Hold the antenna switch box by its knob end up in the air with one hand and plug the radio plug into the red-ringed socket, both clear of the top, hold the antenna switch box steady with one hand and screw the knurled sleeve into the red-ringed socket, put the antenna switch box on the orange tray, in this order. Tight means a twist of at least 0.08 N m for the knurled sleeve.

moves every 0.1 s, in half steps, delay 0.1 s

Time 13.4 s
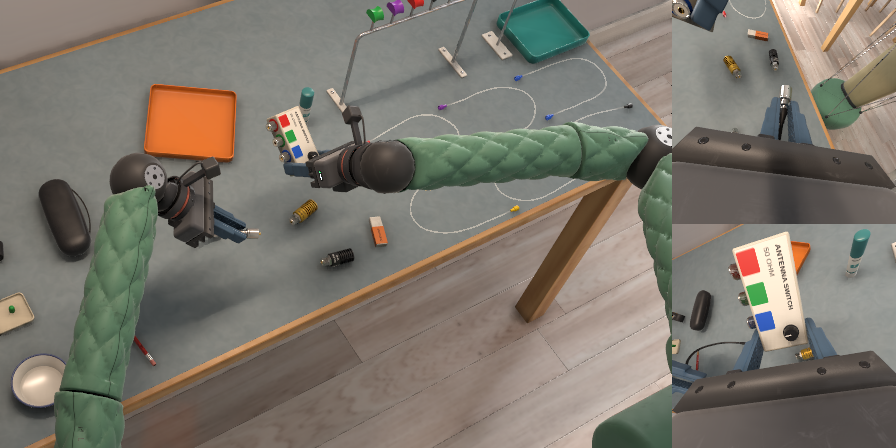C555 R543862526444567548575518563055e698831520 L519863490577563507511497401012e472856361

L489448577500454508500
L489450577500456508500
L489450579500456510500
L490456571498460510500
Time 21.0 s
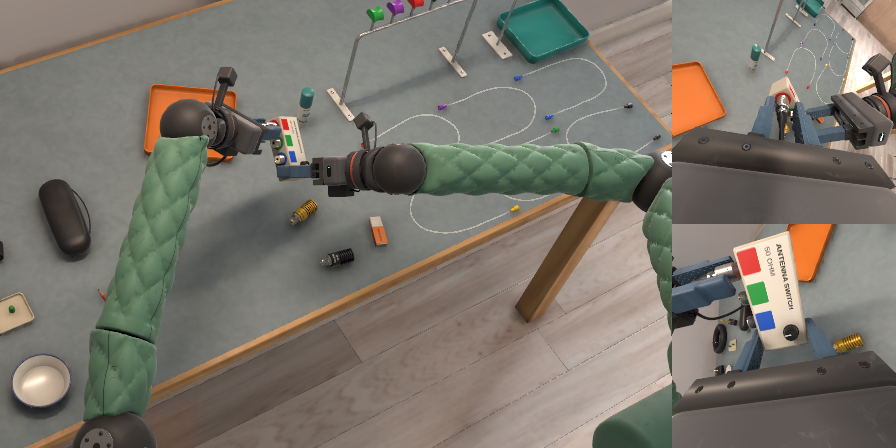C555 R538863521423555531562558553055e706844517 L528847532562558553576471442026e479848381

L501498496498498498500
L500498498502500500486
hold
L501496496
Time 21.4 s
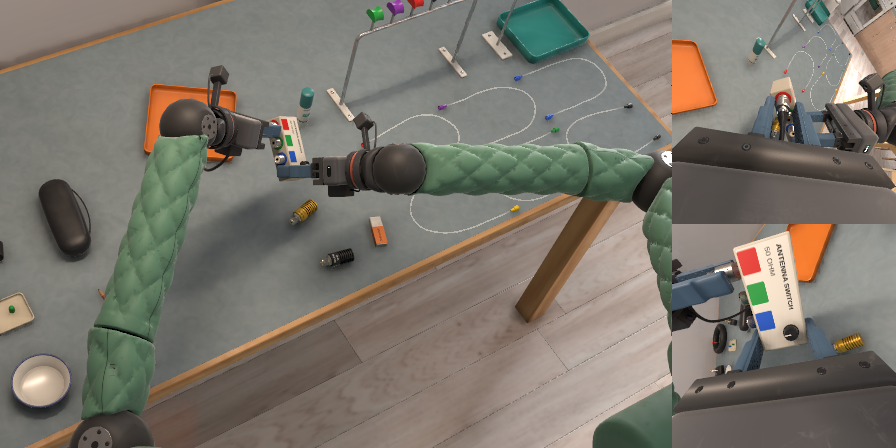C555 R538863521423555531562558553055e706844517 L528847532562558553578463449026e479847381

R500496498500500500500
L501496496506504503500
L501496496528526522493
L501496496553550543500
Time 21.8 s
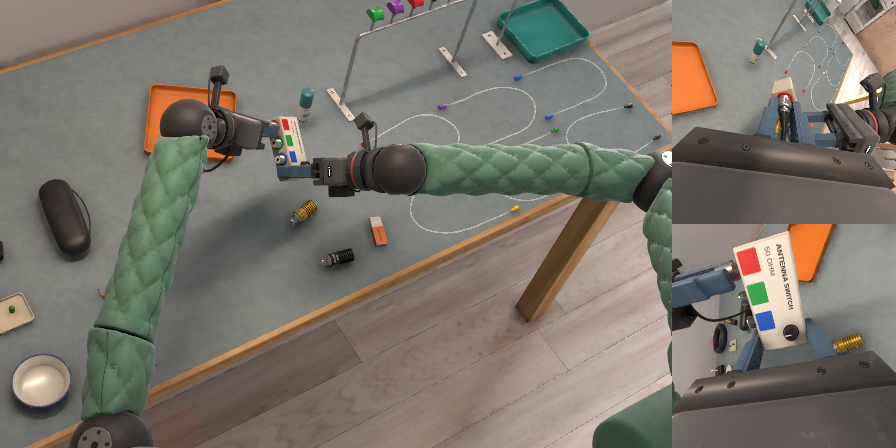C555 R538863521422555531562558553055e706844517 L528847532562558553578465448017e478847381

L501496496565562553504
L503496496567562556500e515518515
L503496496569564556500
L503496496569564556500
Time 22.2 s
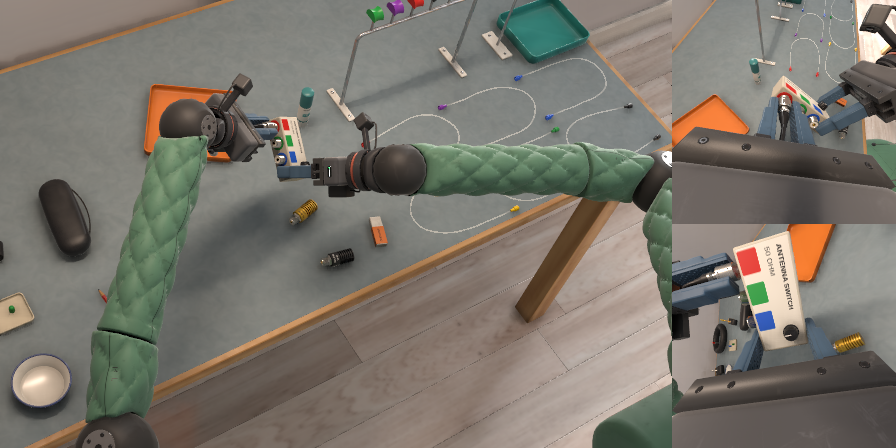C555 R538863521422555531562558553055e706845517 L528847532562558553553520417017e480851382

R498496500 L503498494569564556500
L501496494567562556500e513514515
L503496494569564556500
L503496494569566556500
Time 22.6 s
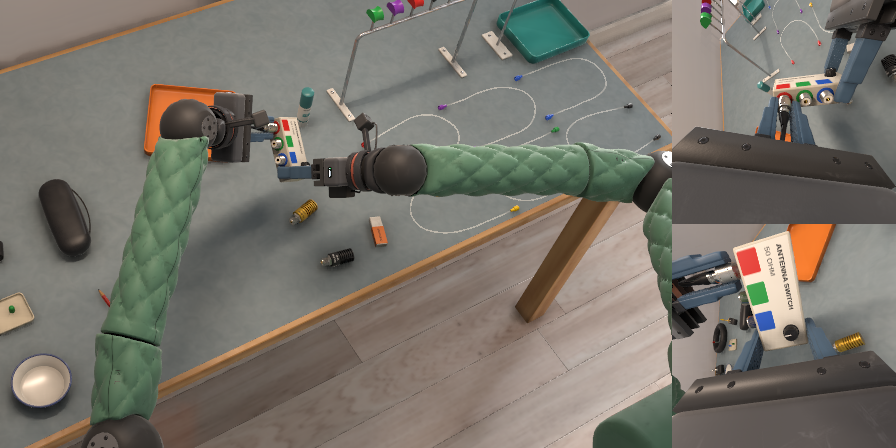C555 R538863521422555530562558553055e706845517 L528847532561558553495570429017e482854382

L503498494567564556500e513512515
L503498494567564556500
L503498494566564558500
L503498494567562556500
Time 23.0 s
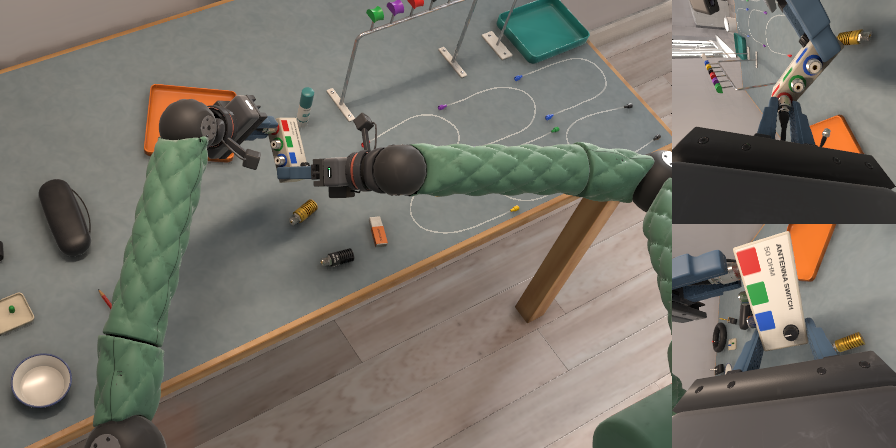C555 R538863521422555530562557554055e706844517 L528847532562557553440579485017e483856383

L503498494567564556500
L501498494566564558500e512508512
L501500494567562556500
L501498494567564556500
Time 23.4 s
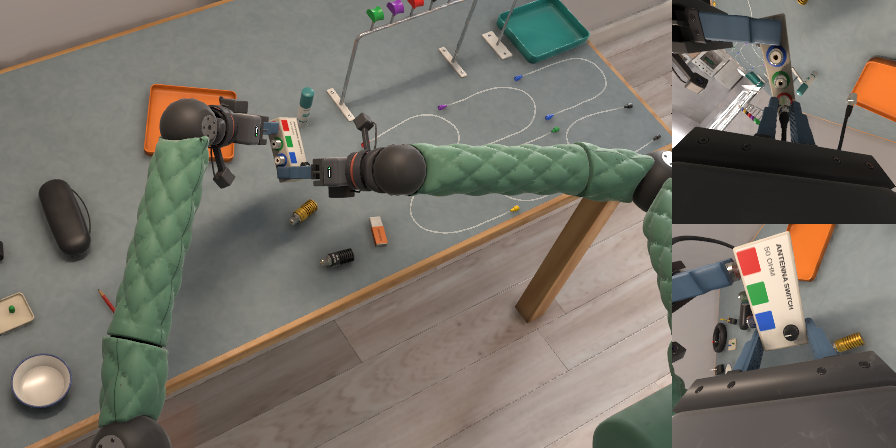C555 R538863521422555530562558553055e706844517 L528847532562558553422539549017e484858384

L501498494568564558500e512508512
L501498496568564558500
L501498496566562558500
L501498496567562556500
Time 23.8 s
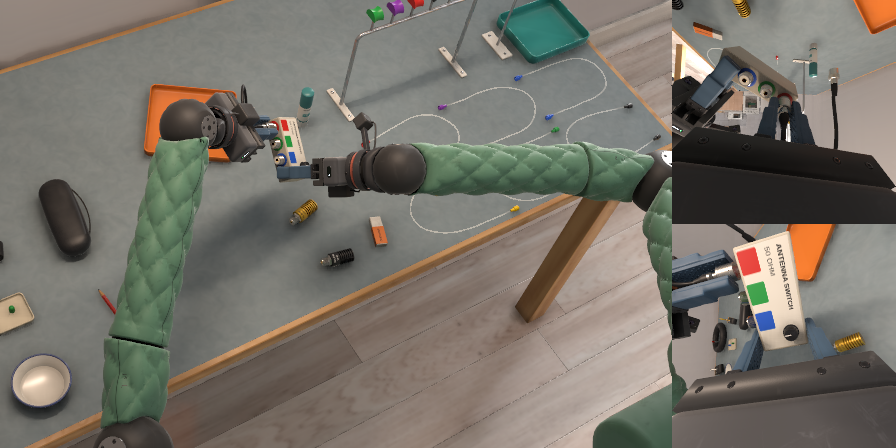C555 R538863521423556530562558553055e706844517 L528847532562558553451475584017e485860384

L501498494568564558500e510506510
L499498494568564558500
L499498496568564558500
L501498496569562556500
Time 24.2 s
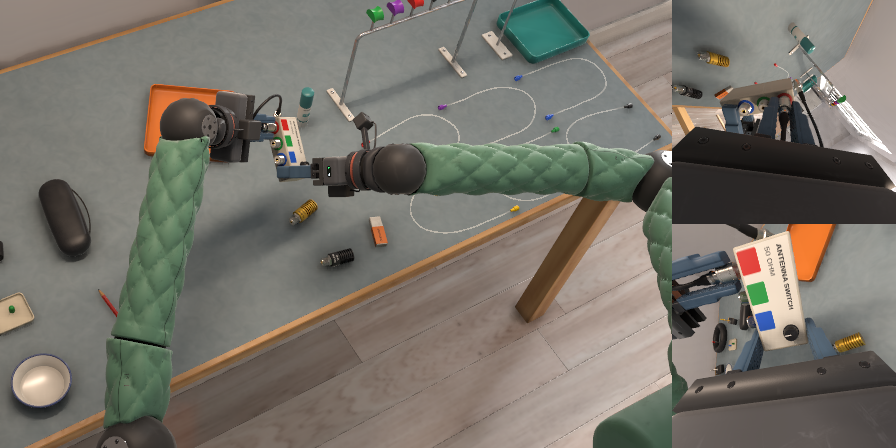C555 R538863521422555530562558553055e706844517 L528847532562558553510427568017e486861385

L501498496569562556500e508506510
L501496496563560553500
L499496496541538532500
hold
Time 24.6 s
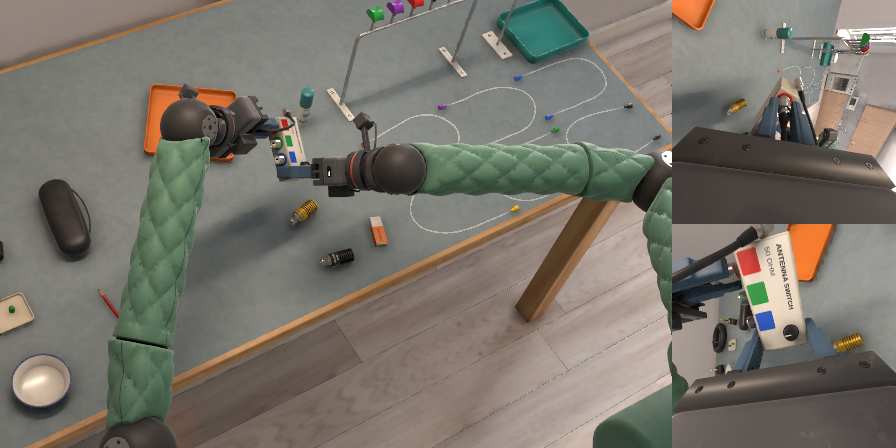C555 R538863521423555530562558553055e706844517 L528847532562558553562423512017e487862386

hold
hold
L501496496488488489510
L501496496472474476509
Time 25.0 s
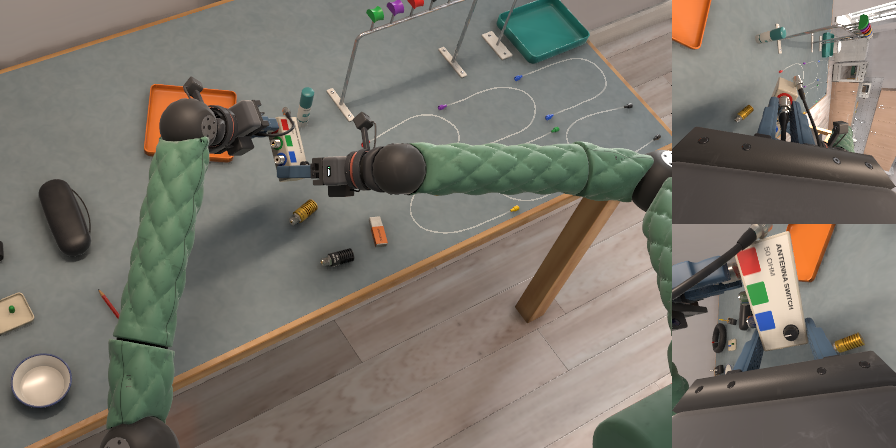C555 R538863521423556530562557553055e706844517 L528847532562558553566425504017e487863386

L501496496453456460500
L499496496439442449500e501494506
L499496496431438444500
L499494496430436442500
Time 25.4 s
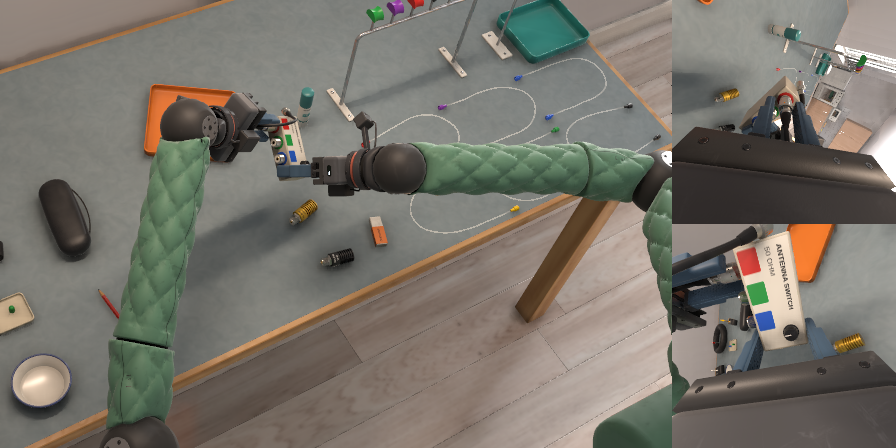C555 R538863521423555530562558553055e706844517 L528847532562558553537419545026e487862385

L501496496432436442500e503496507
L500496498431436444500
L500498498431436444500
L501496496430436442500
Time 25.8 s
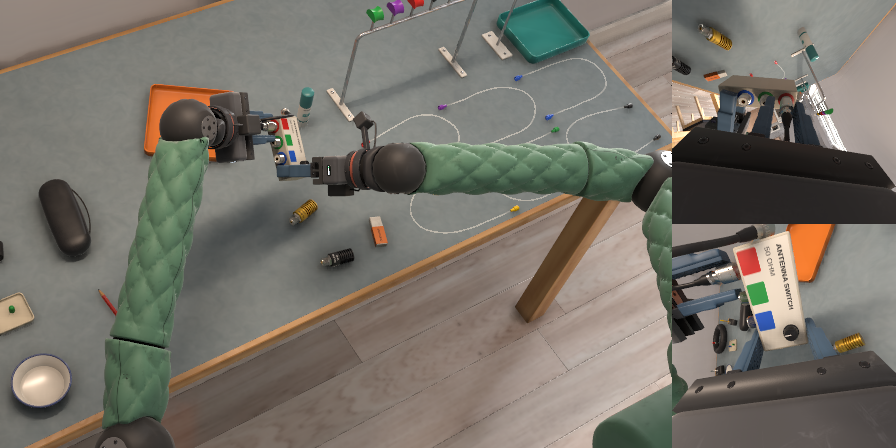C555 R538863521423556530562558553055e706844517 L528847532562558553474452584026e486861385

L501496496430436442500e501492506
L500496498431436444500
L498496498432436442500
L499496496430436442500
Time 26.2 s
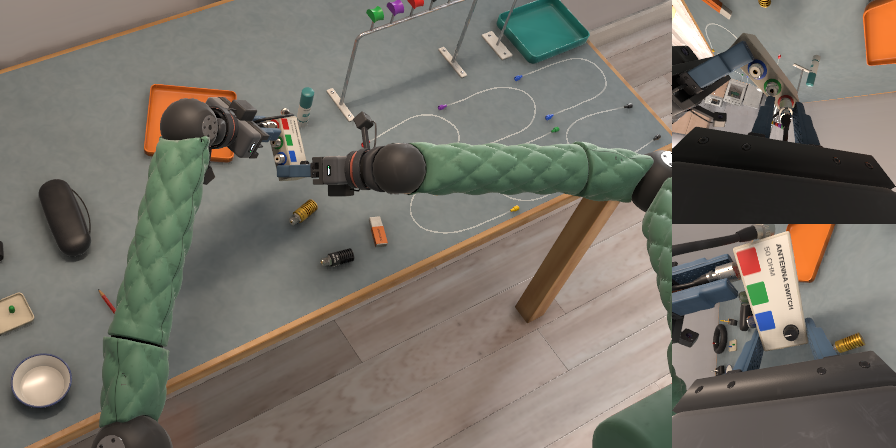C555 R538863521423556530562558553055e706845517 L528847532562558553428516567026e485859384

L499496496430436442500e501490506
L500496498430434442500
L499498496430436442500
L501498496430436442500
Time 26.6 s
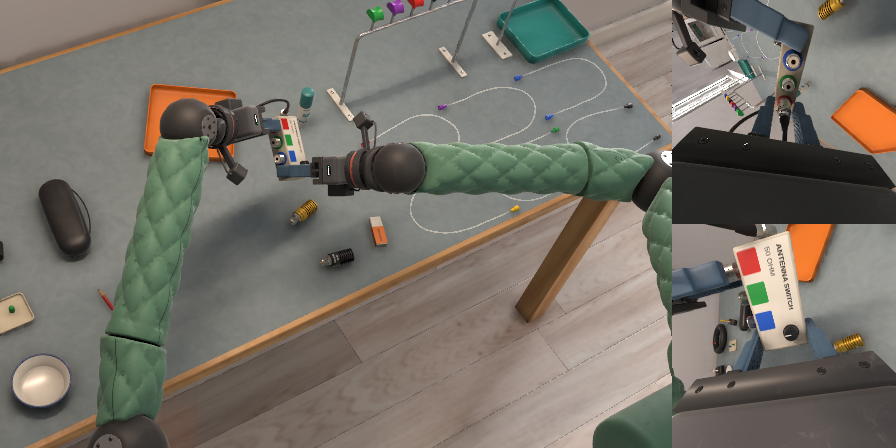C555 R538863521423556530562558553055e706844517 L528847532562558553429570507026e483857383

L498496498431436444500e501490506
L500496498431436444500
L501496496430434442500
L501498496430436442500e501492506
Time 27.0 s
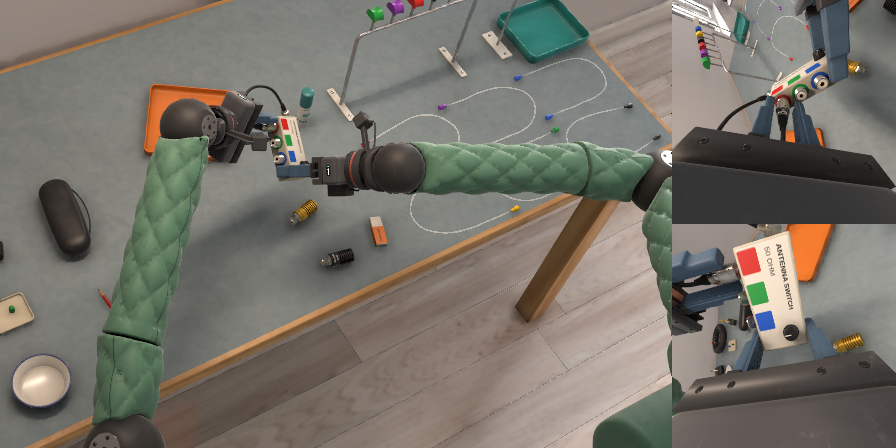C555 R538863521423556530563558553055e705844517 L528847532562558553476578442026e482854383

L498496498430436442500
L498496498432436442500
L501496496432436442500e499488504
L501496496430434442500
